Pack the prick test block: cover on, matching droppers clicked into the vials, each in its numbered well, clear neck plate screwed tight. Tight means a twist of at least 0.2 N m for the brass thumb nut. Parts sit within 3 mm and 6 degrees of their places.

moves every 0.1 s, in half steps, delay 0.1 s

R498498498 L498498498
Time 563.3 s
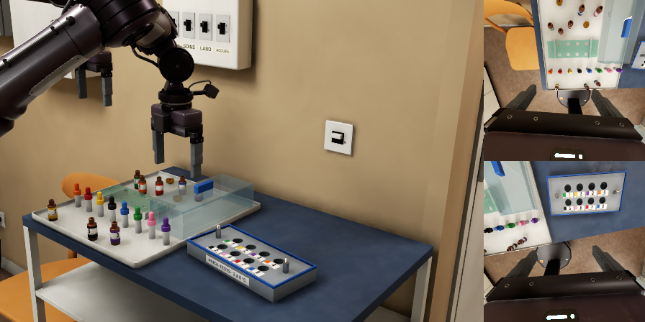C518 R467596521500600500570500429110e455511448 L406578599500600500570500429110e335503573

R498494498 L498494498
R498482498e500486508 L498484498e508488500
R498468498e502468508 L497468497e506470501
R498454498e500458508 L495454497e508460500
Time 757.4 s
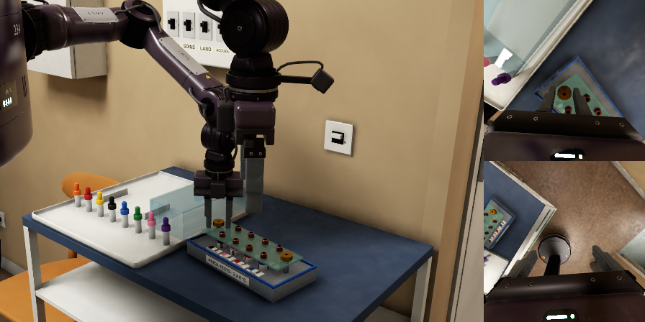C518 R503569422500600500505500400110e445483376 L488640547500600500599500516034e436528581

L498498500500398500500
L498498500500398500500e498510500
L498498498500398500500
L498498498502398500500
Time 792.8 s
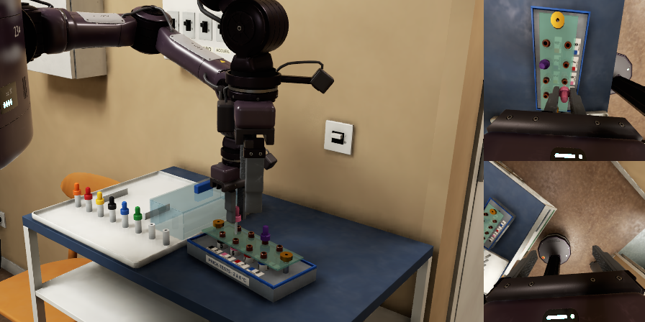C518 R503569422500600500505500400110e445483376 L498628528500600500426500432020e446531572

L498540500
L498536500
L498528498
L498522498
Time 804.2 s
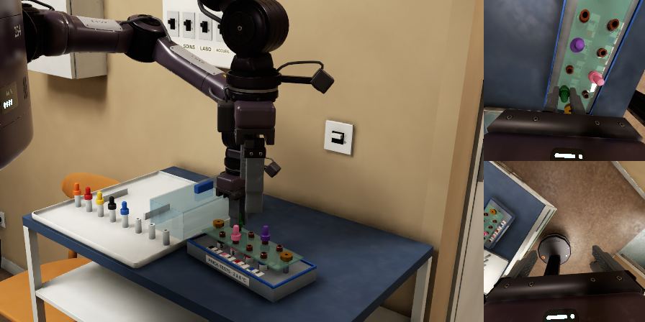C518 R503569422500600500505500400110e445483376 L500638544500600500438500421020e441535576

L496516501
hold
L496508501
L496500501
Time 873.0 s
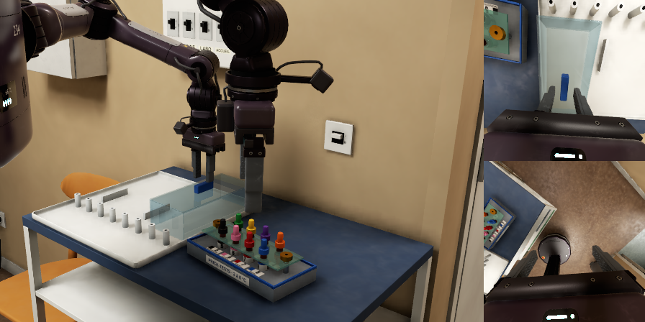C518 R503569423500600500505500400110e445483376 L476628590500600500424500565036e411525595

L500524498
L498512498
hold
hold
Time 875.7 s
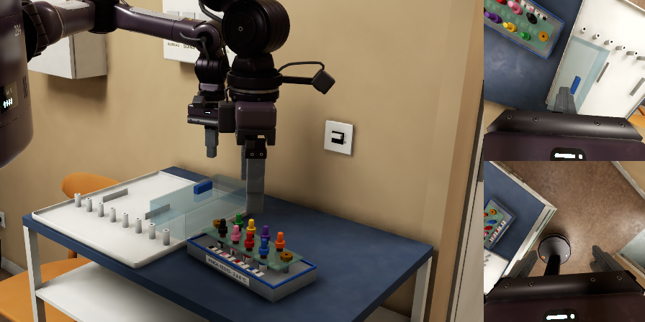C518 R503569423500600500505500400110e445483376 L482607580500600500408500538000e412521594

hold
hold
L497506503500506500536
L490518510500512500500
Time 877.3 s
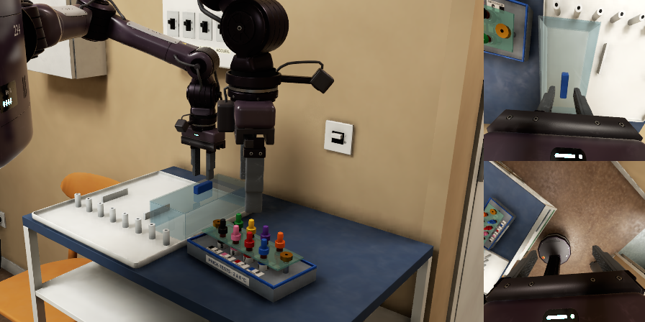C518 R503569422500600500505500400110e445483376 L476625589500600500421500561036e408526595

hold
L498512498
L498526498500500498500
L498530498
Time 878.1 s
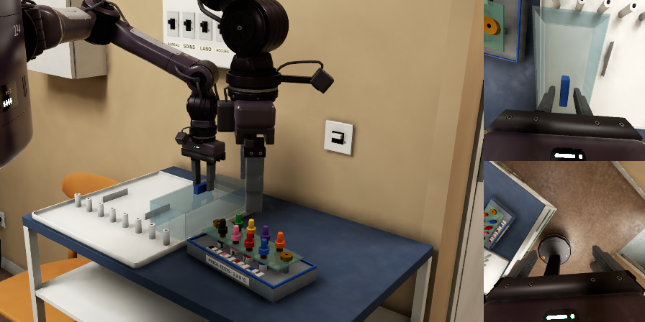C518 R503569423500600500505500400110e445483376 L476633589500600500421500561036e411527595

hold
hold
L497498497500500500464
hold
hold
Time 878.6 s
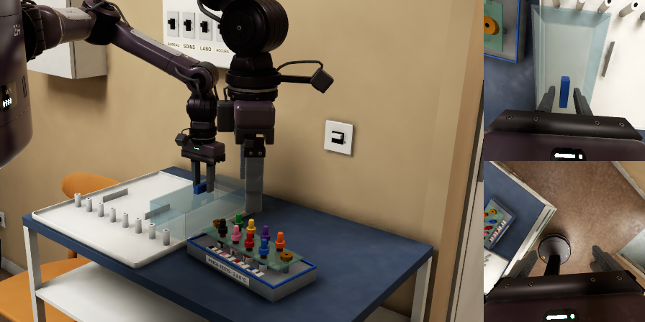C518 R503569423500600500505500400110e445483376 L476633589500600500421500561034e411528595

hold
hold
hold
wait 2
L498478498
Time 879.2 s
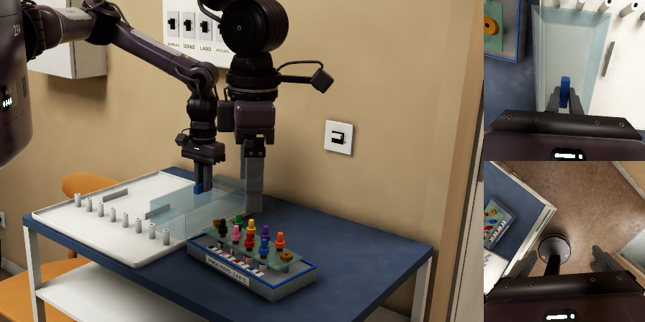C518 R503569423500600500505500400110e445483376 L476633589500600500421500561016e411528595

L497456497500496500500
L504428489500488498500
L505410478500480500500e496476499
L512406462500472500500
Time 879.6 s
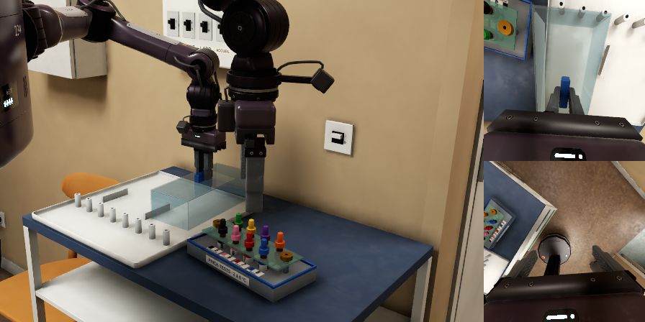C518 R503569423500600500505500400110e445483376 L477620588500600499416501554016e407525595

L520416451502466500500
L524432443500464500500
L527444439500464500500
L528454434500464500500e549464479
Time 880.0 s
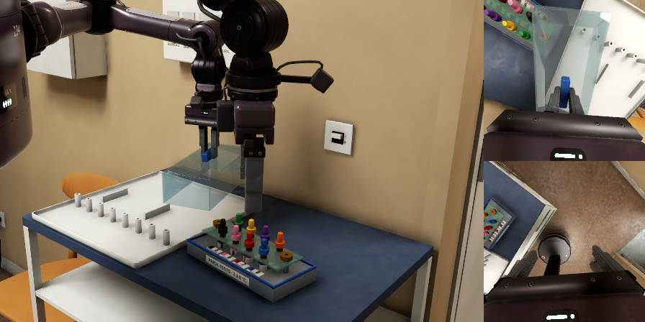C518 R503569422500600500505500400110e445483376 L482605576501600500404500529016e412521594

L528462432500466500500e548458477
L526470433500466500500e551464472
L525476429500464500500e554466467
L527480430500464500500e554472465
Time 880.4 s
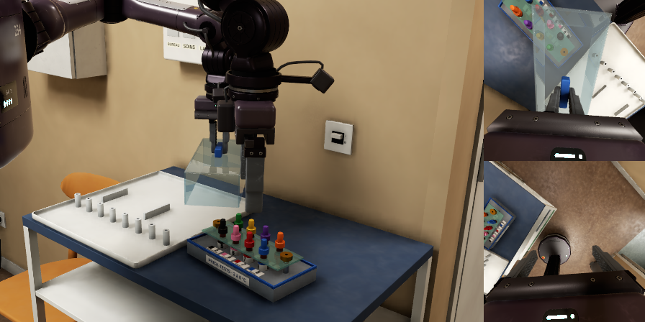C518 R503569422500600500505500400110e445483376 L489599561500600500400500501016e422513588

L530484432500466498500e552484466
L528492432500466498500e549486464
L526496433500464500500e552480458
L526498435500464500500e552484456
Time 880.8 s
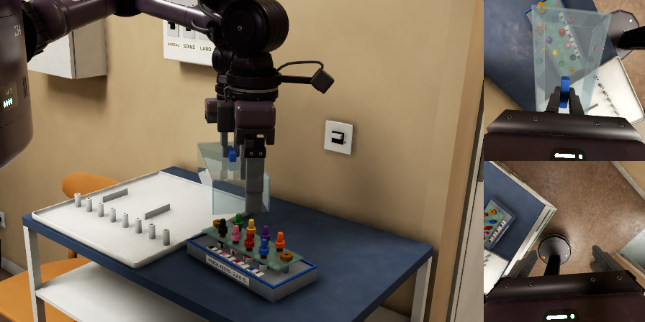C518 R503569423500600500505500400110e445483376 L496597547500600501403501474016e433509581

L526502435500466498500e550496456
L525508437500466498500e548506457
L522512442498466500500e546512457
L520516451498468500500e539514463
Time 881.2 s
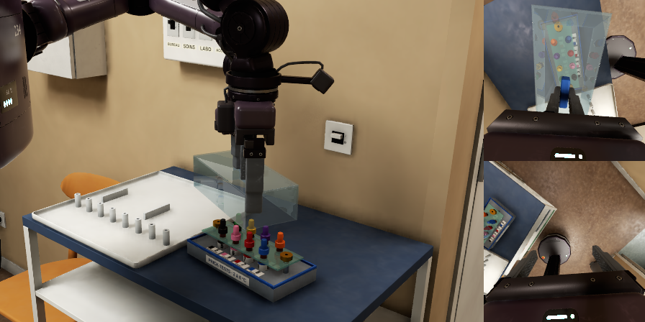C518 R503569422500600500505500400110e445483376 L502600533500600500414500449016e442509572

L514520462500472498500e532516468
L509518475500480498500e522516479
L501514487500486500500e515510484
L499508494500490500500
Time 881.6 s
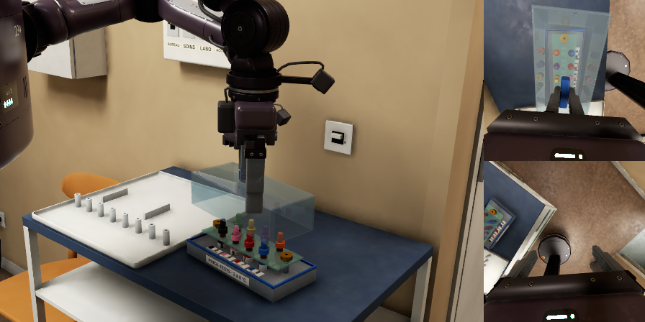C518 R503569422500600500505500400110e445483376 L505604527501600500424501435016e447512568

L497506497500494500500
L498504498
L498500498500498500500
L498498500
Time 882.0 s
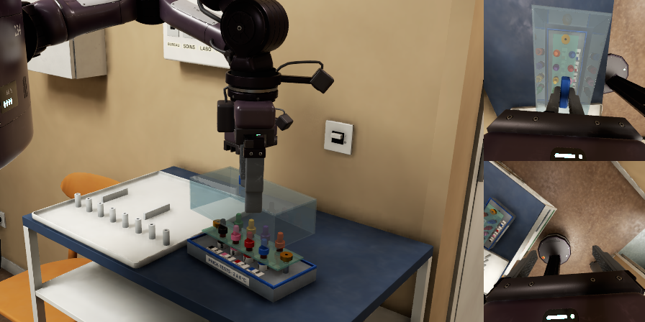C518 R503569422500600500505500400110e445483376 L505606527500600500426500432016e448513568

hold
hold
L496496499
hold
hold
L496496501
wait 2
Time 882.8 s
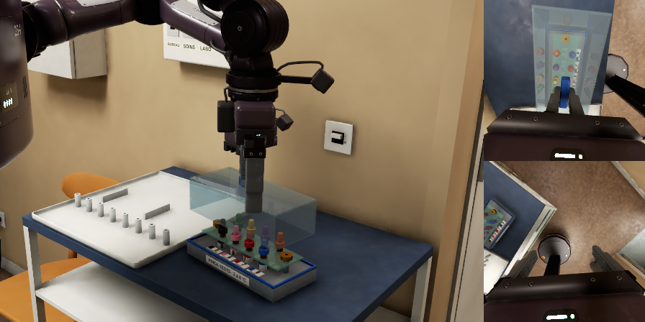C518 R503569422500600500505500400110e445483376 L505606527500600500426500432016e447513568

hold
L496512501502500498500
L498530498503500497500
L498540498504500499500
L498542498504500499500
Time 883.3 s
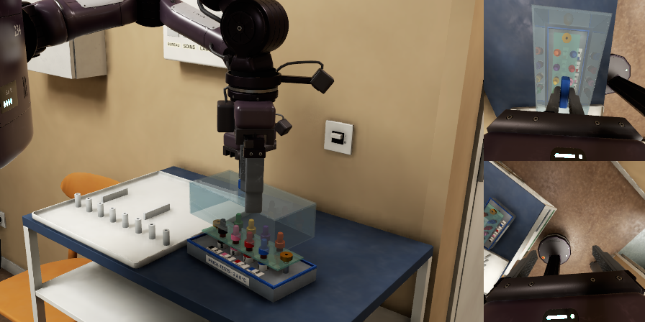C518 R503569422500600500505500400110e445483376 L505611527501600502426502432016e449515567

L496542499503500497500
L498540498503500497500
L496532499504500499500
L498520498
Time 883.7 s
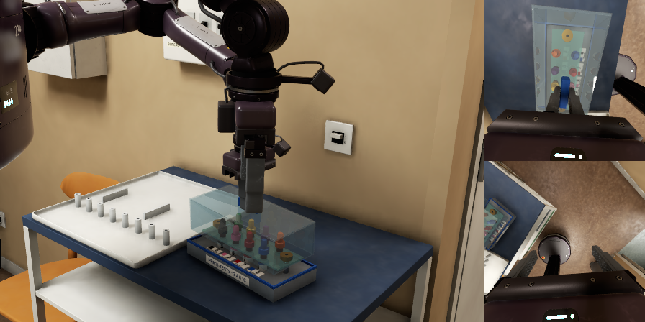C518 R503569422500600500505500400110e445483376 L505621527502600505426505432016e451520565

L498510500
L496506501
L495502497
L496498493
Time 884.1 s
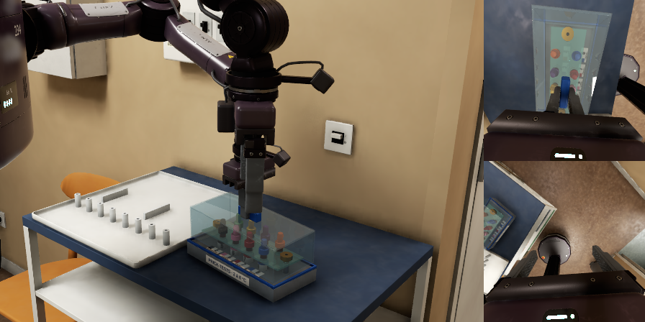C518 R503569422500600500505500400110e445483376 L505624527502600505427505432016e451521565

L498496490
L498496490
L497500497498500500500
L500504500494500501500e503502495
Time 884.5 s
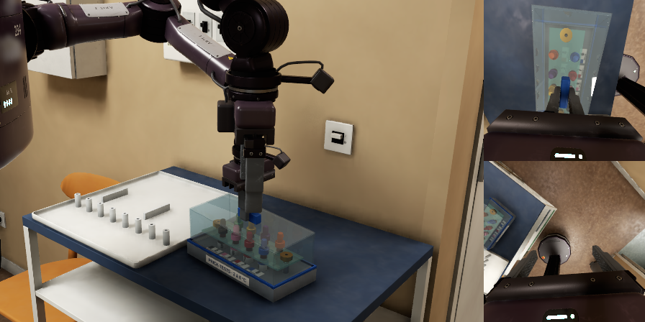C518 R503569422500600500505500400110e445483376 L505624526502600506427506432016e452522564

L500506502490500502500
L501506504492502502500
L499502504
L498500502498500498500
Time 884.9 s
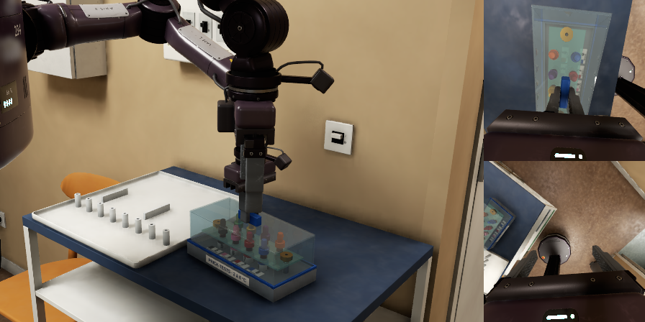C518 R503569422500600500505500400110e445483376 L506626527501600501427501432016e451522565

L498500502
hold
hold
hold
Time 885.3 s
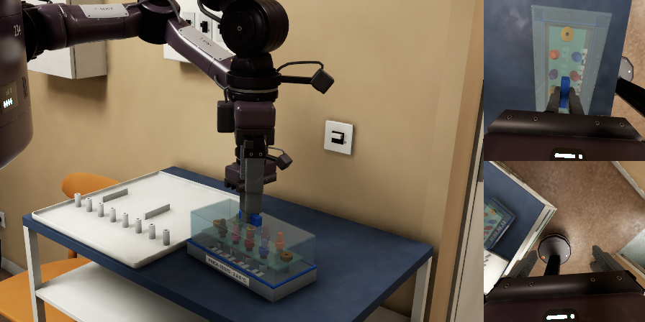C518 R503569422500600500505500400110e445483376 L506626527500600500427500432016e451523565

L498500500500500498520
hold
hold
hold
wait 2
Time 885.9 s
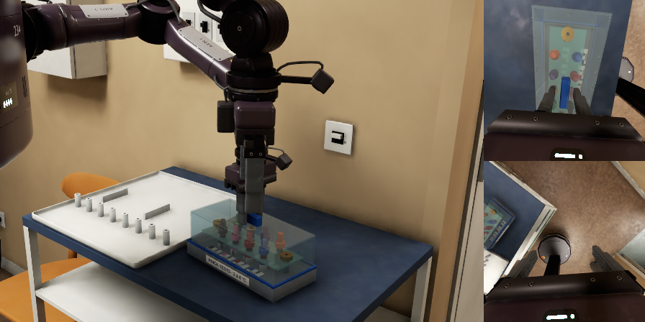C518 R503569422500600500505500400110e445483376 L506627527501600500427501432036e451523565

hold
hold
L492482500500500500524
L484464500
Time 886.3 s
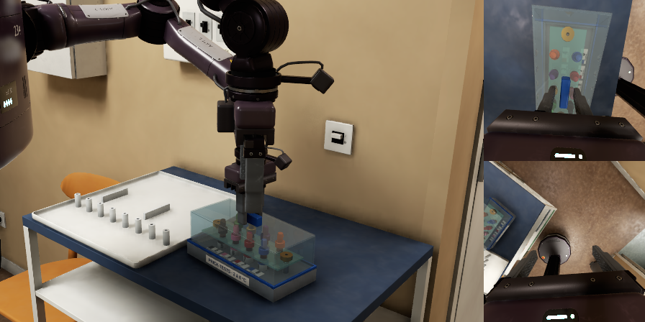C518 R503569422500600500505500400110e445483376 L505624527501600500427501432036e450522566

L465448500
L447440500
L444444498
L448456497e478476519
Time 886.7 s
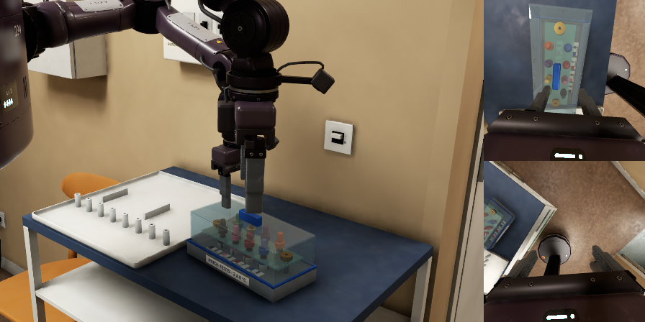C518 R503569422500600500505500400110e445483376 L495613527501600500427501432060e444517573

L461470499
L471482498
L479490499
L485494499
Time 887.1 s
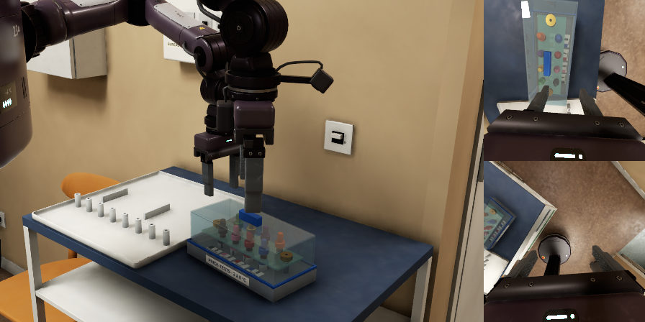C518 R503569422500600500505500400110e445483376 L489609527501600500427501432060e440514576

L489498498
L492500500
hold
L496500499
